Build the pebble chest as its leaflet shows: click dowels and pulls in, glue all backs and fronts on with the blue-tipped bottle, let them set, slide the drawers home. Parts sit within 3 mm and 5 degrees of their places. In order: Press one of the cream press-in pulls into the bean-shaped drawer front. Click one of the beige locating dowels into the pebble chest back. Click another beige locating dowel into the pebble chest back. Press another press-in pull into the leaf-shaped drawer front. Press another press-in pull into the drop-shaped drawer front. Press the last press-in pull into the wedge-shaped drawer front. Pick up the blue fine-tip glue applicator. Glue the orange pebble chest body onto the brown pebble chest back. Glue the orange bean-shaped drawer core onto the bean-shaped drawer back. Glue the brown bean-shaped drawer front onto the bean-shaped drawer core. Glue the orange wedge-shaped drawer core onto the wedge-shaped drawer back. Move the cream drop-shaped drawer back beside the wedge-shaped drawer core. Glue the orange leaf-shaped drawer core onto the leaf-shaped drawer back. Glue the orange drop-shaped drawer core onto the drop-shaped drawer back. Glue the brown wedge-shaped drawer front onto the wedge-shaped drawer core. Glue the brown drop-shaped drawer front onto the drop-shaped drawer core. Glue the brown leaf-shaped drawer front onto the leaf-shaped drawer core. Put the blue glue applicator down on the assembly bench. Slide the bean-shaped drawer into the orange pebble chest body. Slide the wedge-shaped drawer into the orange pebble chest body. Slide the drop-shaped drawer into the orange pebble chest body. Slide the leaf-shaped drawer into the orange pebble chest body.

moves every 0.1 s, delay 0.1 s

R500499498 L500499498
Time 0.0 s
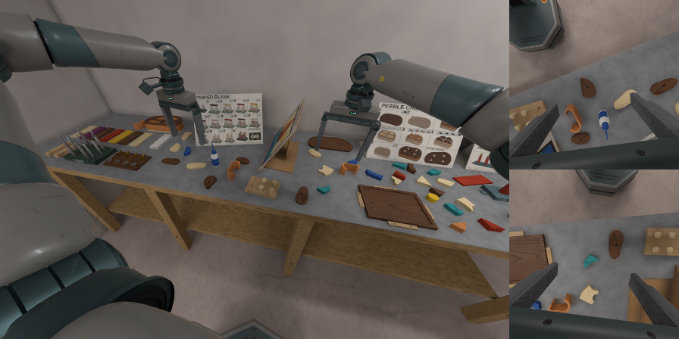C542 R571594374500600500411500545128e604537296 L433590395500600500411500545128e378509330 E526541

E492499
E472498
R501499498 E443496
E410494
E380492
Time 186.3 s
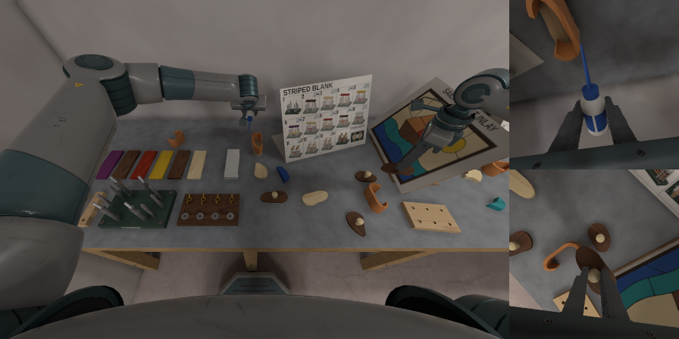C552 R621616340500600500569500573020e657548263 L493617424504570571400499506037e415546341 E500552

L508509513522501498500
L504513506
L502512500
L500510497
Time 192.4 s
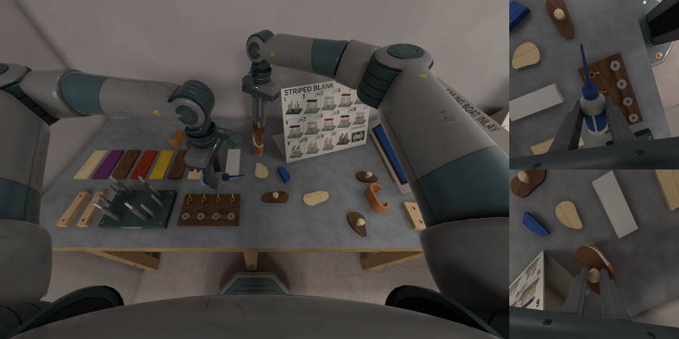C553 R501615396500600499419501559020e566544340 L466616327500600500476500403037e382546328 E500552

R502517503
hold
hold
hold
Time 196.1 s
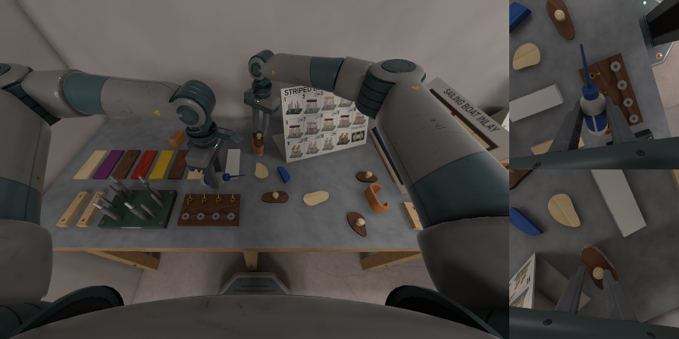C553 R504623393500600501423500564032e571548340 L467616327500600500476500403037e383546328 E500552

R544495425499544500500
R547498423499546500494
R552500426499548500500
R559500433499549501500
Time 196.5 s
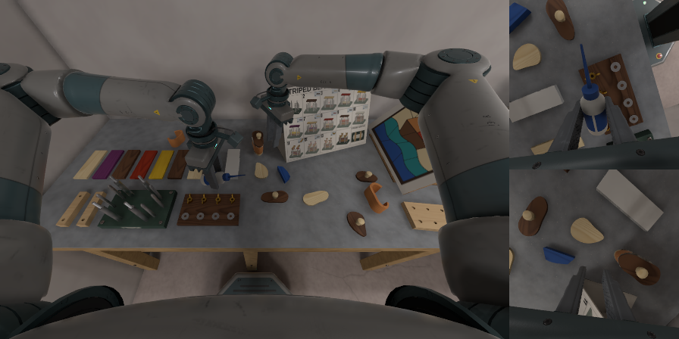C553 R516620372500600501458499591026e592542334 L466616327500600500476500403037e382546329 E500552

R568500443498550501500
R575500453498551501500e572497455
R581499464498550500500
R584500472499549500500
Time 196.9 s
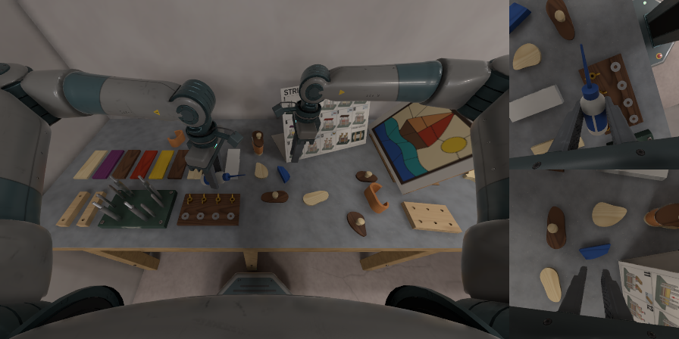C553 R539620352500600501517499598026e620541318 L466616327500600500476500403037e382546329 E500552

R586500477499548500500
R587501479499548500500
R586503476499548499500e556509433
R583505471499548499500e551511430
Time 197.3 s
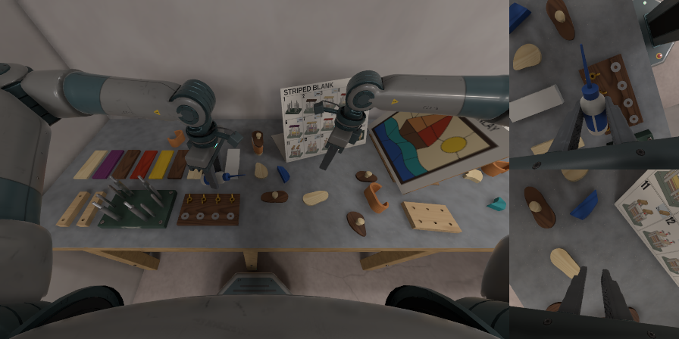C553 R562620345499600501560500580026e636542303 L466616327500600500476500403037e382546329 E500552

R578508465499548499500e545510428
R572510460500547499500
R562510460500543499500
R552509464500536499500
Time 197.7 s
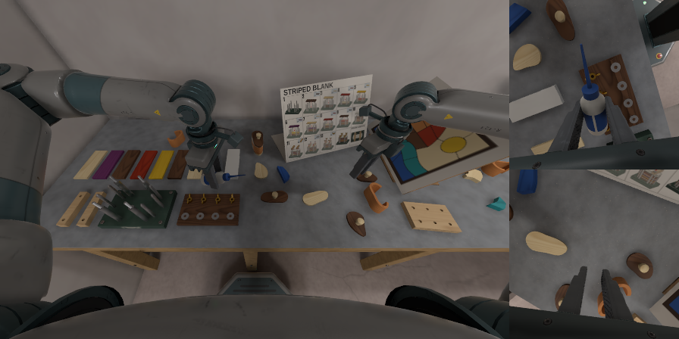C552 R590623334500600500594500533026e654547273 L466616327500600500476500403037e382546329 E500552

R538507472499527499500
R526505480499519499500
R514503489
hold
